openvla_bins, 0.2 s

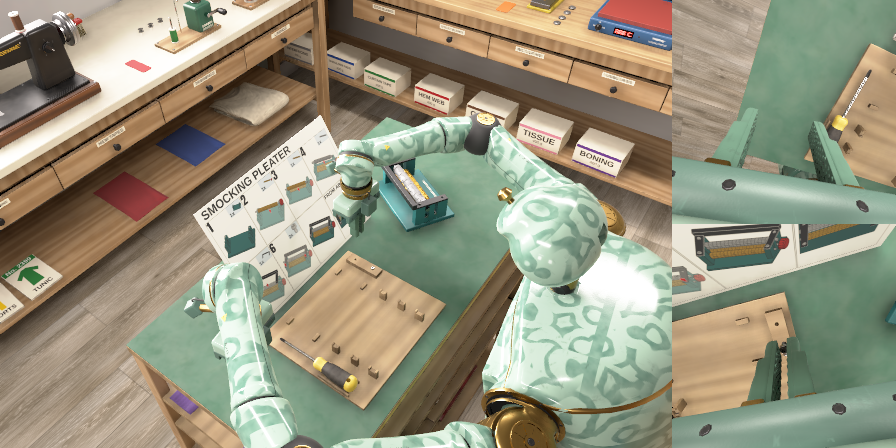R 49 12 1365, 4 70 71, 63 -57 53, 8. L -149 245 1049, 4 70 71, 49 -64 60, 52. Base. Camera 1097, -4 -70 -71

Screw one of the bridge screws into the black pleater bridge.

143 100 143 129 142 144 1 128 128 128 128 128 128 121 128 128 128
